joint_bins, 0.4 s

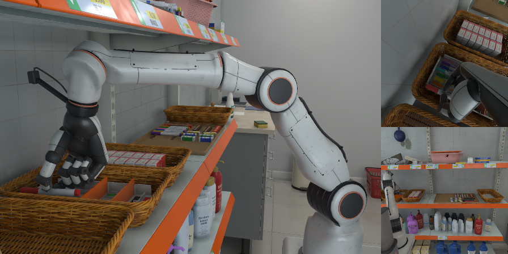R joints -29 30 58 -41 98 96, 698 323 54, 27 53 -81, 5 -85 -53, 0, tips 25 52 155, 26 80 157, 9 64 89, -15 60 80, -31 59 73. Torso joints 404. Base. Camera 227 1009 357, 22 -96 -19, -97 -23 1

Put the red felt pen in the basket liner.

128 124 138 131 117 135 0 128 128 128 128 128 128 128 128 128 128 128 128 128 128 128 128 128 128 128
